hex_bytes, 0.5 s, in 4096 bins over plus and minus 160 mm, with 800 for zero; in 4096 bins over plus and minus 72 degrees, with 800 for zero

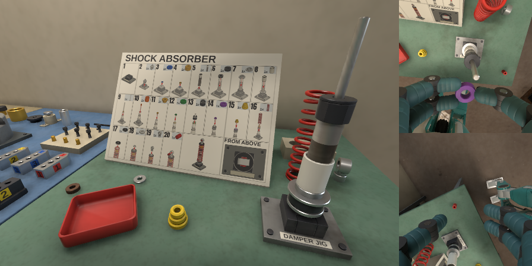R 359 -30 -4, 0 100 -1, -60 -1 -80, 46, tips 0 -32 145, 12 31 146, -12 31 147. L 153 -56 221, 0 100 -2, 98 0 -19, 15, tips 0 19 130, 12 -13 130, -12 -14 131. Base. Head 22 25. Camera 276, 0 42 91, 100 0 0

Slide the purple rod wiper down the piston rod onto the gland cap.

800800800800800800A128008008008008008008008008007DB8B68D88067FE81EFF0800800800800800800800800800800800800800800
